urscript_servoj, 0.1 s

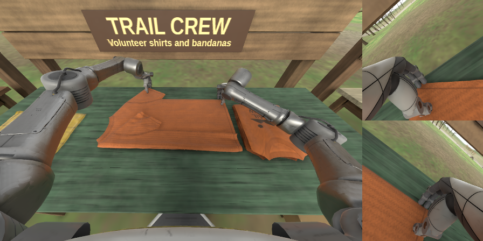R joints 50 46 -46 96 38 -74 52, 754 -253 825, 0 0 -100, 100 -1 0, 44, tips 14 20 134, 25 81 136, 6 81 135, -11 82 131. L joints 80 37 -83 35 -92 44 -163, 880 230 825, 0 0 -100, -100 1 0, 44, tips 14 -21 134, 25 -81 135, 6 -81 136, -11 -82 131. Torso joints 624. Base. Head 0 48. Camera 136 0 1320, 67 0 -75, 0 -100 0
servoj([0.8641, 0.8080, -0.8081, 1.6686, 0.6688, -1.2880, 0.9028]) # right
rq_move(146) # right
set_thumb([0.014, 0.020, 0.134]) # right
set_index([0.025, 0.081, 0.136]) # right
set_middle([0.006, 0.081, 0.135]) # right
set_ring([-0.011, 0.082, 0.131]) # right
servoj([1.3895, 0.6467, -1.4453, 0.6067, -1.6088, 0.7654, -2.8410]) # left
rq_move(147) # left
set_thumb([0.014, -0.021, 0.134]) # left
set_index([0.025, -0.081, 0.135]) # left
set_middle([0.006, -0.081, 0.136]) # left
set_ring([-0.011, -0.082, 0.131]) # left
set_torso([0.624])
set_base([0.000, 0.000, 0.0000])
set_head([-0.0002, 0.8373])

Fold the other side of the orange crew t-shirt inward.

servoj([0.8522, 0.8017, -0.8123, 1.6595, 0.6547, -1.2720, 0.9031]) # right
set_thumb([0.014, 0.021, 0.134]) # right
set_index([0.024, 0.082, 0.135]) # right
set_ring([-0.011, 0.082, 0.132]) # right
servoj([1.3769, 0.6363, -1.4443, 0.5919, -1.6087, 0.7515, -2.8484]) # left
rq_move(146) # left
set_thumb([0.013, -0.020, 0.134]) # left
set_index([0.025, -0.080, 0.135]) # left
set_middle([0.006, -0.081, 0.135]) # left
set_head([-0.0019, 0.8370])
